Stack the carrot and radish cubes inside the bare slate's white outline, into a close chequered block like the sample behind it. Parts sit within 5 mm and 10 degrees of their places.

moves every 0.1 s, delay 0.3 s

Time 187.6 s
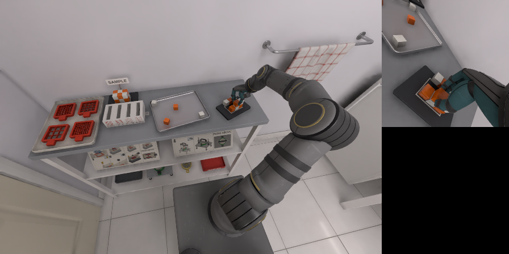C554 R559635387504599491449510585020t512521604i518552606m503554606e569563295

Rt501507498i500494498m500498499
Rt499500500i500499500m500499500
Rt500499500i500501500m500501500
Rt500499500i500502500m500502500
Rt500499500i500503500m500503500
Rt500498500i500503500m500503500
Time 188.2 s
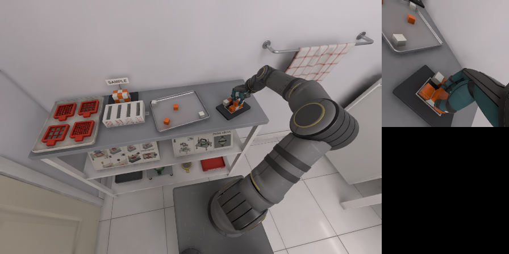C554 R559635387505599491449510585021t512520604i518552606m503554606e569563296

Rt501492500i500511500m500509500
Rt501493500
Rt501496500i500508499
Rt500501500i500503499
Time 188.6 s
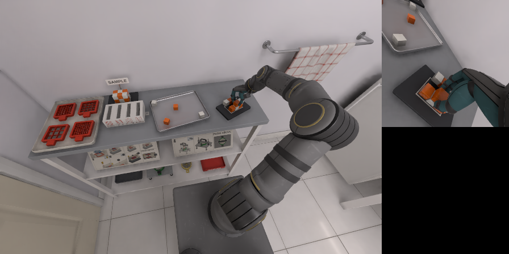C554 R559635387505599491449510585026t512518604i518556606m503557606e569563296

hold
Rt500501500
R499493500
R498481500
R487473501501497501500
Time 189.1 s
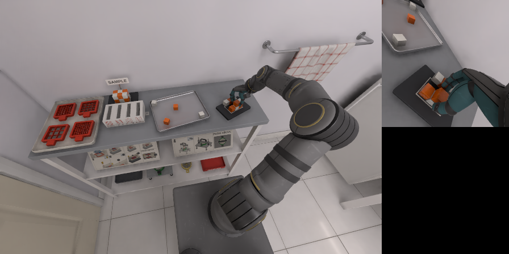C554 R559635387505599491449510585039t513513605i518565605m503564606e569563296

R469472503502491503500
R448480504503485504500
R434489505503481505500
R426497504503480506500
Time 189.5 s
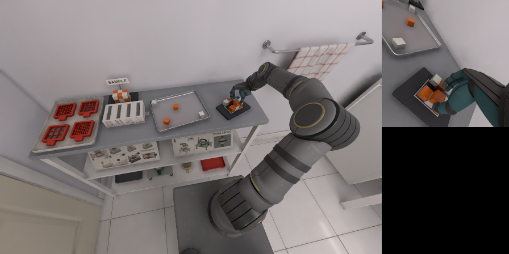C554 R558630387504600491448510585039t513514605i518565605m503564606e567561295

R424500505503480506500e496510519
R423501505504480506500
R424500505504480506500
R424501505504480506500
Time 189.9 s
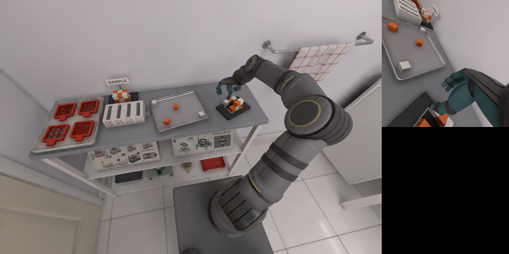C554 R538625388501600495432504574039t513514605i518565605m503564606e565561297

R424501505504480507500
R423502505504480507500
R424503504504480506500
R424505504504480506500
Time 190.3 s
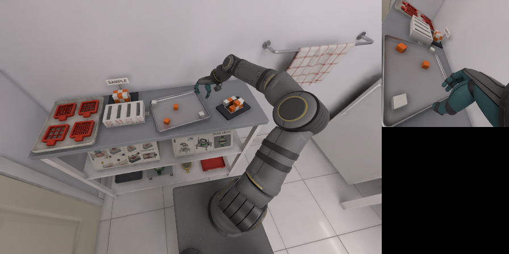C554 R512626390495600499417496556039t513514605i518565605m503564606e562566306

R424508505504480506500
R426510505504480506500
R428512505504481506500
R437513504503484505500
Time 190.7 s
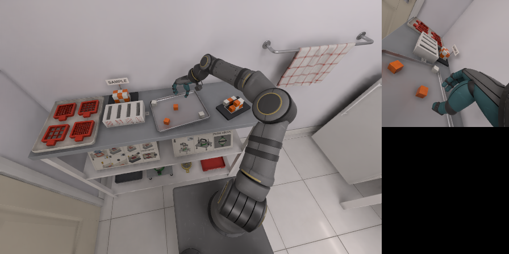C554 R486627392488599501407488534039t513514605i518565605m503565606e554573317

R449512503502490504500
R465509502
R481505501
hold
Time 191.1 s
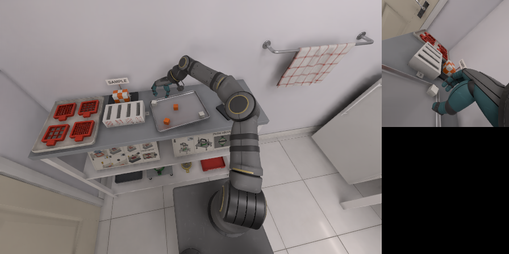C554 R461630393481598501403481512039t513514605i518565605m503565606e538586327

hold
hold
hold
hold
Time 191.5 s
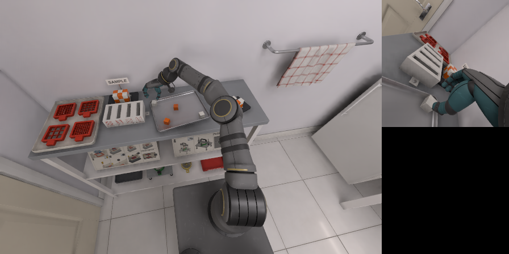C554 R452633394479598501402479508039t513514605i518565605m503565606e530591329

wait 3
R501499500
hold
hold
R502506500500499500500
R502514500500498500500
R502521500
R501523500
R501520500501499500500
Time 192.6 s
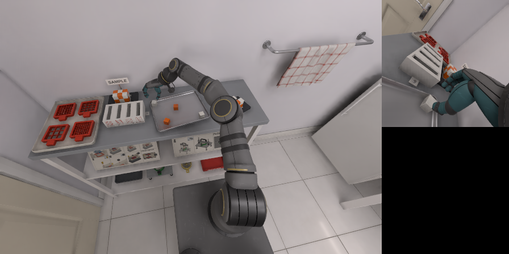C554 R452633394479598501402479508039t513514605i518565605m503565606e530591329

R501516500
hold
hold
hold
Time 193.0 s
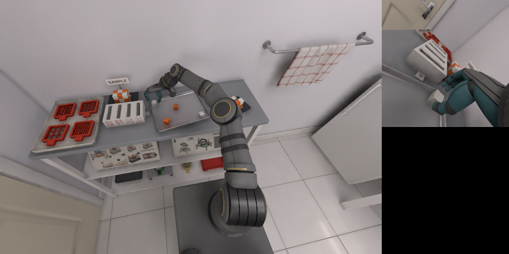C554 R452640394479598501402479506039t513514605i518565605m503565606e531594330

hold
Rt500505500i500495500m501494499
hold
Rt500505500m500494500
Rt500504500i500495500m500495500
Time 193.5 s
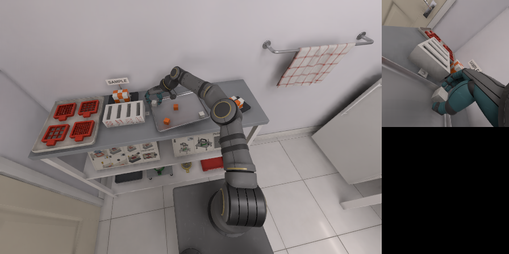C554 R452643394479598502402479505038t513514605i518565605m503564606e531595330

Rt500504500i500496500m500496500
Rt500504500i500496500m500495500
Rt500505500i500496500m500495500
Rt500500499i500496500m499500500
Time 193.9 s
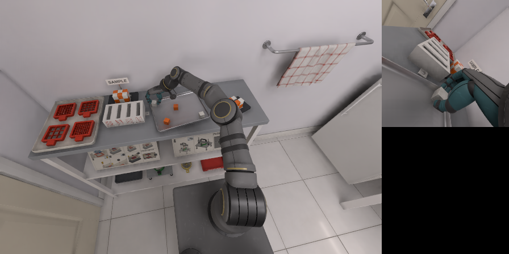C554 R452643394479598502402479505026t513519605i518559605m503557605e531595330

Ri500498500m500501500
Rt500506499i500498499m500498499
Rt501512497i500495498m501495498
Rt501516497i500492498m500494498
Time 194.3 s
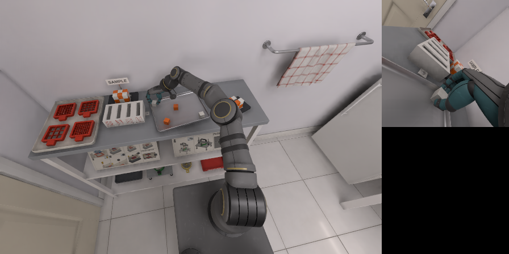C554 R452643394479598502402479505022t513520605i518556605m503555606e531595330

R501493500
R500481500i499493498
R508469500500503500500
R522461500500507500500
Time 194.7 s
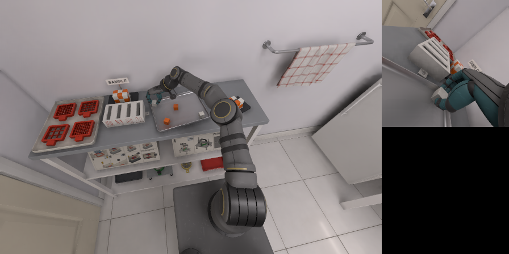C554 R452643394479598502402479505019t513523604i518555605m503554605e531595330

R541463500500512500500e541466487
R558472500499516500500
R569482499499519500500
R575490498499520500500
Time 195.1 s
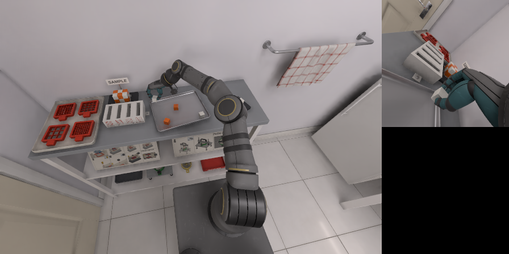C554 R456633394479598503403479510019t513523604i517555605m503554605e533590329

R576494496500520500500
R576497494500520500500
R576498493499520500500
R576500492499520500500
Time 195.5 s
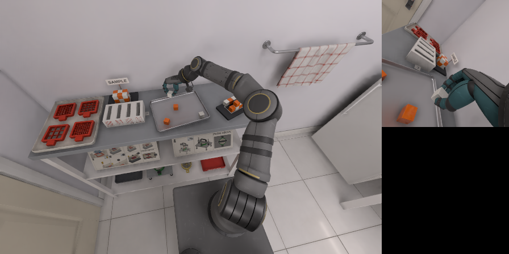C554 R479627394480598507407479531019t513523604i517555605m503554605e551578321

R575500490499520500500
R575500489499520500500
R574500487499520500500
R575501486499521500500
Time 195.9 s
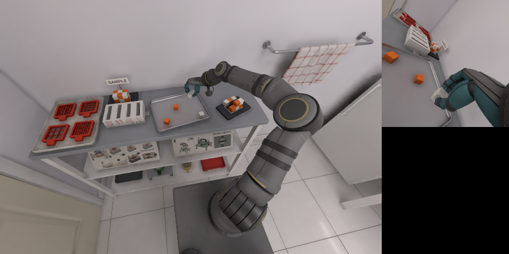C554 R505626392482598511417479552019t513523604i517555605m503554605e565570307

R573500485499520500500
R570500484500519499500
R562500485500516499500
R550501488
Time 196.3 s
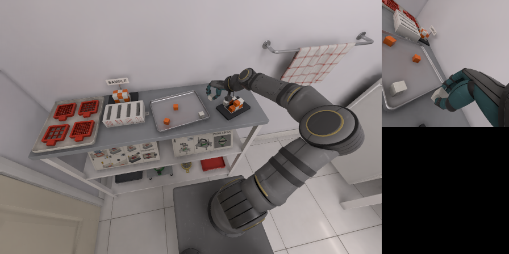C554 R530626388485598515433479571019t513523604i517555605m503554605e573565293

R534500492499505500500
R519500496
hold
hold
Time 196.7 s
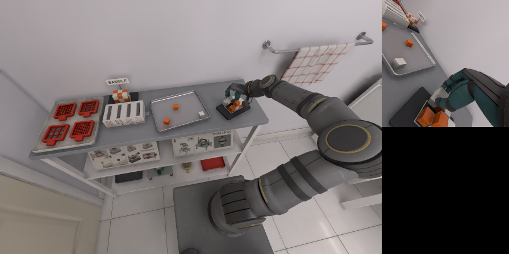C554 R550626383488598518445479581019t513523604i517555605m503554605e576562281

R500500500
hold
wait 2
Rt500512496
hold
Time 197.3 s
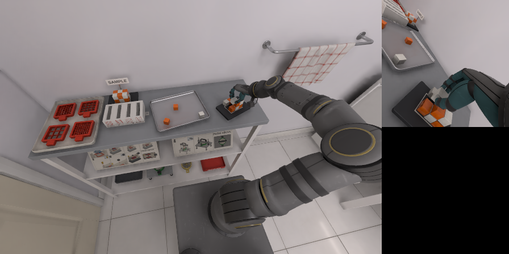C554 R554626382488598517446479582019t513523604i517555605m503554605e578563280

R499500501
hold
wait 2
R500507501500499499500
R500513501501498498500
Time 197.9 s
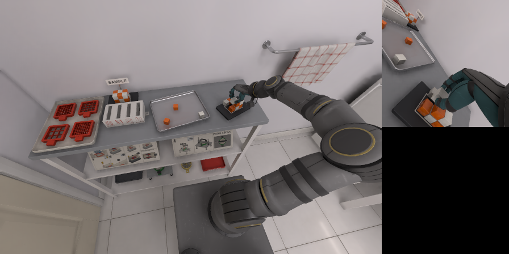C554 R553626382488598517446479582019t512523604i517555605m503554605e577563280

R500517501501497498500
R500516501501498498500
R501515501
R502512501
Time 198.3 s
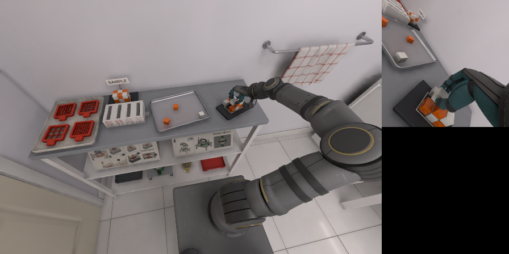C554 R553629382489598517445480581019t512523604i517555605m503554605e578564280

R502509501
R501507501
hold
R500502501
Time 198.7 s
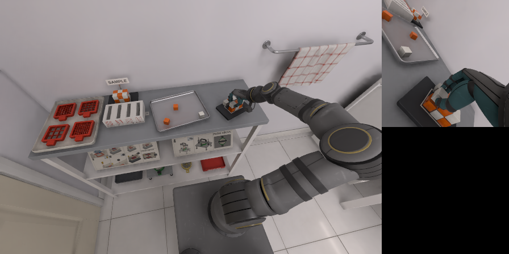C554 R554634383490598518443480580019t512523604i517555605m503554605e580566282

hold
hold
Rt500506499i500496499m500497499
Rt500500501i500499500m500499500
Rt500499500i500501500m500501500
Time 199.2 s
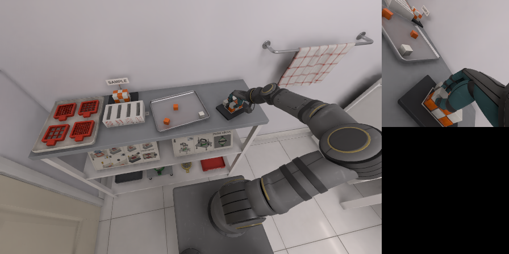C554 R554635383490598518443480580021t512522605i517555605m503555605e580567282

Rt500499500i500502500m500502500
Rt500499499i500503500m500503500
Rt500498500i500503500m500503500
Rt500492500i500508500m500508500
Rt500493500i500506500
Rm501506500
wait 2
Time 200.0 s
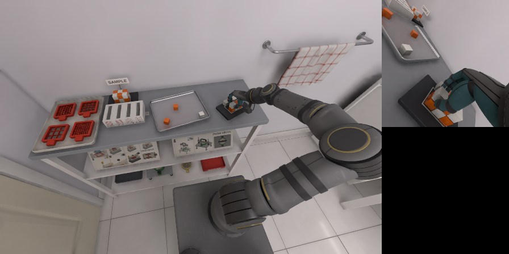C554 R554635383490598518443480580028t512519604i517560605m503559605e581567282

Rt501500500
R500493501
R499481501
R491473510498503500500
R476474524496508499500
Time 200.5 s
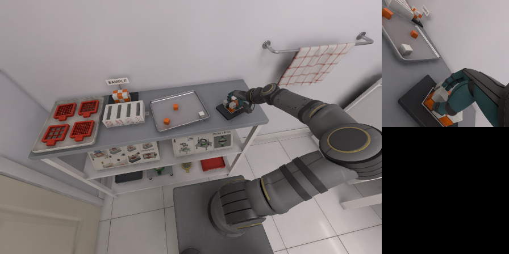C554 R554635383490598518443480580038t512514604i517564605m504565606e581567282

R458481538495512499500
R445490545495516499500
R436496543495517498500
R430498537495517498500
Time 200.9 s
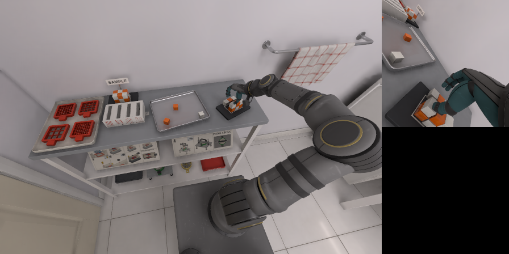C554 R550628387491598515447482583038t513514604i517564605m504565606e576563284

R425499526496517498500
R422500514496517498500
R421503500496518498500
R422505488496518498500e441496501
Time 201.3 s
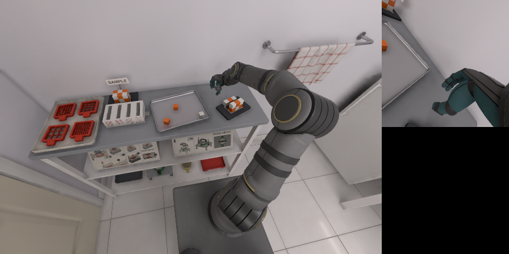C554 R529627401495599509464490593038t513514604i517564605m504565606e557558298

R427508477496518498500
R433511469495517499500
R443512467496514499500
R455511470497509499500
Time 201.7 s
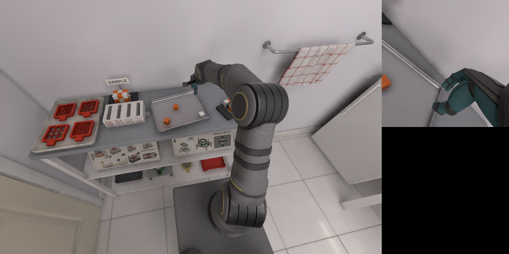C554 R502628400499600504483496598038t513514604i517564605m504565606e535556303

R471508478
R485504488500502500500
R495502495
R499501499
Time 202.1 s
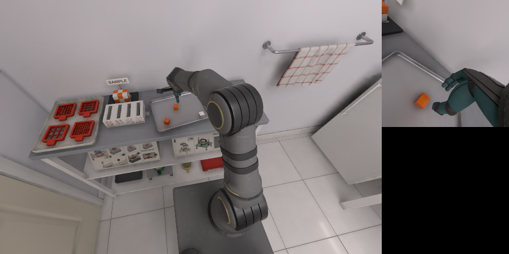C554 R484632390500600500498500600038t513514604i517564605m504565606e522555300

hold
hold
hold
hold
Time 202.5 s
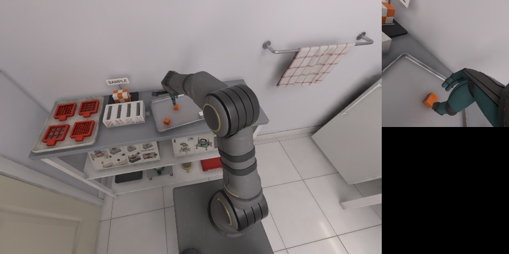C554 R481633388500600500499500600038t513514604i517564605m504565606e520555299

hold
hold
R502499500
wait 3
R501507500
R501515500
R500522500
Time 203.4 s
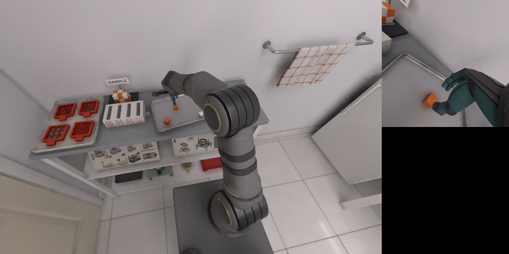C554 R481633388500600500499500600038t513514604i517564605m504565606e520555299

R500523500
R501521500
R501516500
hold
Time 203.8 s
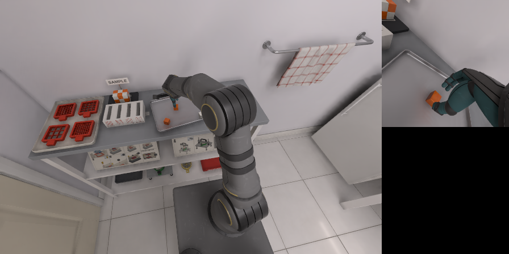C554 R481638388500600500499500600038t513514604i517564605m504565606e519556300

R501504500
hold
hold
hold
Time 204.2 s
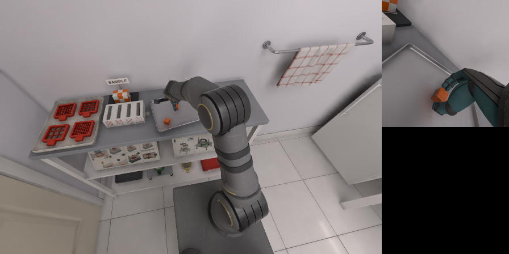C554 R481643388500600500499500600038t513514604i517564605m504565606e518558301

Rt500505500i500496500m500495499
hold
Ri500496500m500495500
Rt500504500i500496500m500496500
Ri500496500m500496500
Rt500503500i500496500m500495500
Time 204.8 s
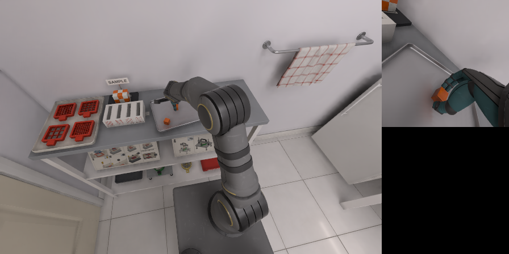C554 R481643387500600500499500600032t513517604i517562605m504562605e518558301

Rt500503500i500496500m500496500
Rt500503500i500496500m500496500
Rt500499500i500496500m499500500
Rt500502500i500499500m500499500
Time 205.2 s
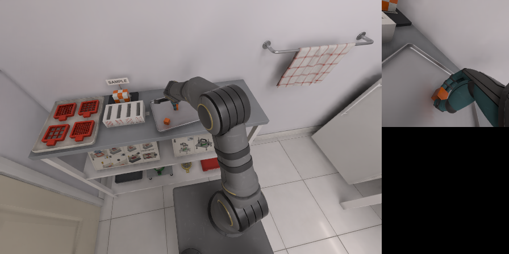C554 R481643387500600500499500600024t513520604i517557605m504557605e518558301

Rt500508498i500497499m500498499
Rt501514497i500494498m500496499
R501493501t501514496m500496498
R501480501i500492497m500495498
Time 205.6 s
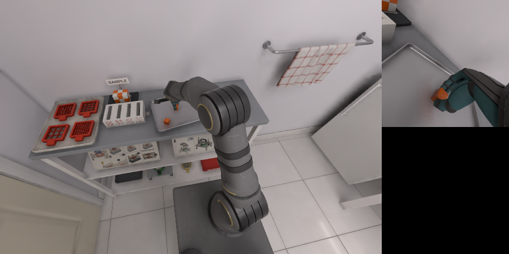C554 R481643387500600500499500600022t513520605i517554605m503555605e518558301

R508467507499498500500i500491497m500494498
R521460517499494500500
R538463528499489500500t501513497
R554473536500486501500
